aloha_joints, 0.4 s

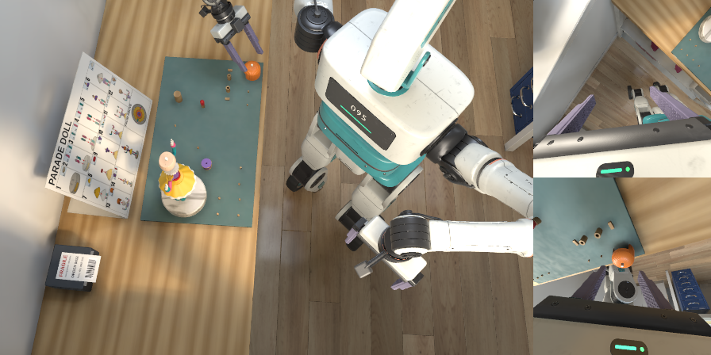R joints 93 134 -119 106 -72 87 49, 65 -463 94, -9 56 -82, -99 -16 0, 76. L joints -18 133 42 113 -47 87 -135, 357 258 403, 0 0 -100, 0 -100 0, 128. Torso joints 392. Base. Camera 663 206 1436, -24 -23 -94, -73 69 2
[-0.318, 2.321, 0.726, 1.973, -0.816, 1.527, -2.361, 1.00, 1.632, 2.332, -2.075, 1.855, -1.258, 1.519, 0.861, 0.59, 0.392, 0.000, 0.000, 0.000]

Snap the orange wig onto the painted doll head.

[-0.317, 2.322, 0.728, 1.971, -0.814, 1.529, -2.362, 1.00, 1.671, 2.291, -2.180, 1.811, -1.278, 1.458, 0.831, 0.59, 0.391, 0.000, 0.000, 0.000]
